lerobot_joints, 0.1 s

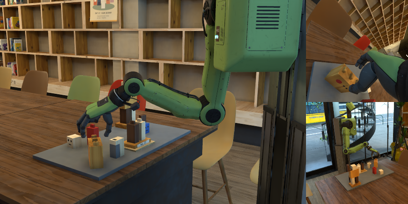R joints -3 13 120 -71 -11, 480 -248 126, 17 -32 -93, 98 19 11, 62, tips 15 8 124, 23 85 125, 6 86 125, -10 40 66. Torso joints 711. Base. Camera 380 850 470, -9 -97 -21, -100 9 0
{"j1.pos": -3.1, "j2.pos": 12.8, "j3.pos": 120.2, "j4.pos": -70.9, "j5.pos": -10.8, "grip.pos": 65, "thumb_x.pos": 14.7, "thumb_y.pos": 8.1, "thumb_z.pos": 124.4, "index_x.pos": 23.4, "index_y.pos": 85.5, "index_z.pos": 125.3, "middle_x.pos": 6.4, "middle_y.pos": 85.6, "middle_z.pos": 125.4, "ring_x.pos": -9.9, "ring_y.pos": 40.2, "ring_z.pos": 65.7, "t1.pos": 710.7, "forward.pos": 0.0, "left.pos": 0.0, "turn_left.pos": 0.0}

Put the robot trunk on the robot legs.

{"j1.pos": -4.4, "j2.pos": 12.3, "j3.pos": 117.2, "j4.pos": -66.6, "j5.pos": -11.3, "grip.pos": 65, "thumb_x.pos": 14.8, "thumb_y.pos": 7.3, "thumb_z.pos": 124.4, "index_x.pos": 23.4, "index_y.pos": 85.6, "index_z.pos": 125.3, "middle_x.pos": 6.4, "middle_y.pos": 85.1, "middle_z.pos": 125.3, "ring_x.pos": -9.9, "ring_y.pos": 40.2, "ring_z.pos": 65.8, "t1.pos": 710.7, "forward.pos": 0.0, "left.pos": 0.0, "turn_left.pos": 0.0}
